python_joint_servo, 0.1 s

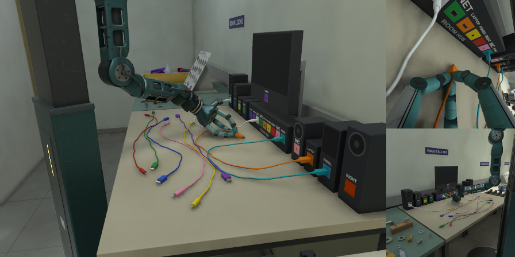R joints -2 -10 84 -33 -31 133, 424 -140 868, 34 -80 -49, -71 -56 43, 3, tips 0 -9 153, 11 6 154, -7 4 151. Torso joints 824. Base. Camera -306 -850 1210, 58 75 -30, 79 -62 -3
arm.servo_j([-0.029, -0.178, 1.466, -0.576, -0.533, 2.313])
arm.gripper.move(0.003)
arm.move_thumb(0.000, -0.009, 0.153)
arm.move_index(0.011, 0.006, 0.154)
arm.move_middle(-0.007, 0.004, 0.151)
torso.move(0.824)
base.move(0.000, 0.000, 0.000)

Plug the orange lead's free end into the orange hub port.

arm.servo_j([-0.029, -0.180, 1.472, -0.571, -0.537, 2.307])
arm.gripper.move(0.000)
arm.move_thumb(0.000, -0.008, 0.152)
arm.move_index(0.001, 0.000, 0.148)
arm.move_middle(-0.005, 0.003, 0.150)
